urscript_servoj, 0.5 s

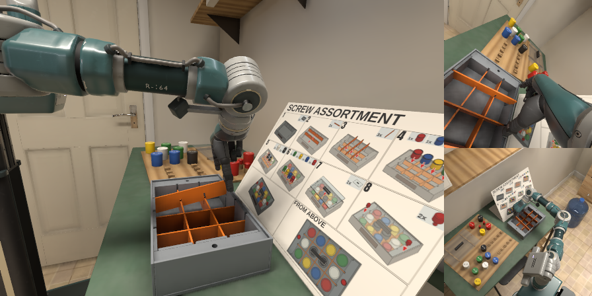R joints 63 77 -66 67 125 -82 -96, 485 -469 983, 10 2 -100, 20 98 4, 70, tips 15 -12 123, 15 103 125, 6 43 74, -10 40 66, -22 39 60. Torso joints 740. Base. Camera 284 -881 1162, 42 88 -25, 91 -42 3
servoj([1.1062, 1.3386, -1.1589, 1.1623, 2.1817, -1.4333, -1.6723])
rq_move(69)
set_thumb([0.015, -0.012, 0.123])
set_index([0.015, 0.103, 0.125])
set_middle([0.006, 0.043, 0.074])
set_ring([-0.010, 0.040, 0.066])
set_little([-0.022, 0.039, 0.060])
set_torso([0.740])
set_base([0.000, 0.000, 0.0000])

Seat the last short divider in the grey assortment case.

servoj([1.1338, 1.2807, -1.1605, 1.0986, 2.1670, -1.5223, -1.6225])
rq_move(68)
set_thumb([0.015, -0.012, 0.124])
set_index([0.015, 0.105, 0.124])
set_ring([-0.010, 0.040, 0.065])
set_little([-0.021, 0.039, 0.059])
set_base([0.000, 0.000, 0.0005])
